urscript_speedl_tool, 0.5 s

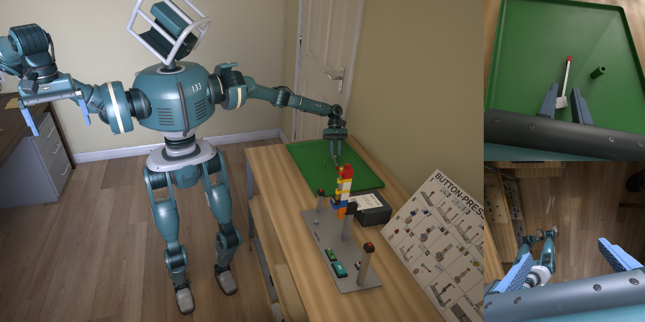R -471 369 740, 0 100 0, -92 0 -40, 110. L 421 871 1338, -4 77 -64, -100 0 5, 22. Base. Camera 916, -2 56 83, 100 4 0

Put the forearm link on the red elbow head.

speedl(in_tool([0.000, 0.000, 0.000, 0.00, 0.00, 0.00]), a=5) # right
rq_move(0) # right
speedl(in_tool([0.001, 0.000, 0.052, 0.00, 0.00, -0.02]), a=5) # left
rq_move(203) # left
set_base([0.000, 0.000, 0.000])
